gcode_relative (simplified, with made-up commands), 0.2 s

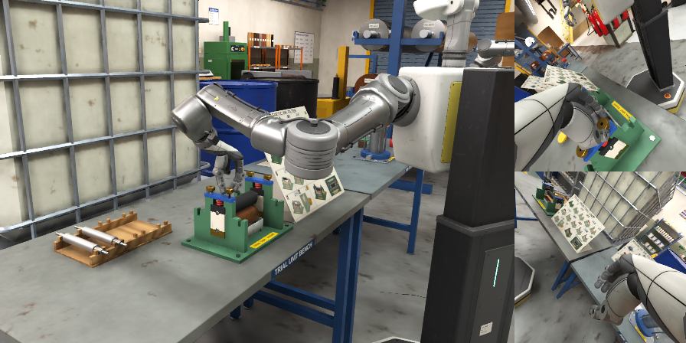R 407 -448 351, 0 0 -100, 57 82 0, 34, tips 14 26 134, 25 76 136, 7 76 136, -11 76 131. L 200 618 188, 2 -1 -100, -31 95 -2, 17, tips 16 -34 134, 25 -68 136, 7 -66 135, -11 -47 60. Base. Camera -851 1033 539, 87 -41 -26, -42 -91 2

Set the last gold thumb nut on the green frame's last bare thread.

T1 G91 G1 X0.0 Y0.0 Z0.0 A0.0 B0.0 C0.0 S33.9
T2 G91 G1 X-0.1 Y-0.4 Z-4.0 A0.0 B0.0 C0.0 S2.2
